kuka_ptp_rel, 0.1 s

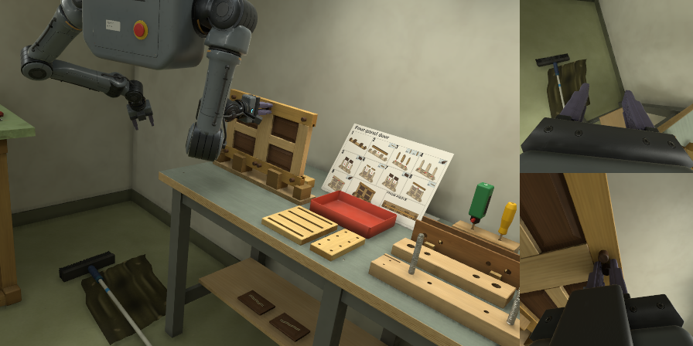R joints -14 -1 -34 112 50 -3 -101, 497 -162 1107, 95 -30 -5, 3 -5 100, 14. L joints -12 48 -18 109 -9 -56 -78, 453 394 930, 57 23 -79, 68 -67 30, 58. Torso joints 667. Base. Camera -1011 -869 1452, 85 40 -34, 46 -88 12

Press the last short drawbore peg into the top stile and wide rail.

R: PTP_REL {A1 -0.62, A2 0.17, A3 -0.38, A4 -0.12, A5 0.10, A6 1.32, A7 0.72}
R: GRIP(0.4)
L: PTP_REL {A1 -0.11, A2 0.06, A3 0.02, A4 0.05, A5 0.03, A6 0.02, A7 0.02}
